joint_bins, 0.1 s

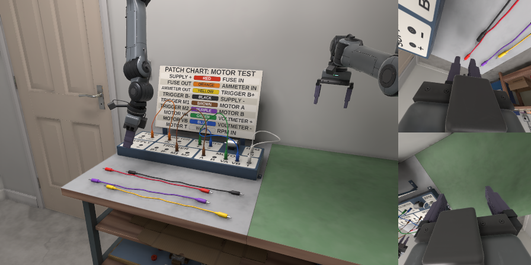R joints -2 4 -31 108 13 -103 18, 370 -78 1122, 1 2 -100, 1 -100 -2, 94. L joints -2 78 -104 95 6 -31 35, -92 552 972, -16 26 -95, -85 -53 0, 22. Torso joints 771. Base. Camera -732 -156 1353, 80 49 -34, 52 -85 1

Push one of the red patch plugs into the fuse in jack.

128 128 128 128 128 128 128 255 126 119 127 122 125 109 122 61 128 128 128 128
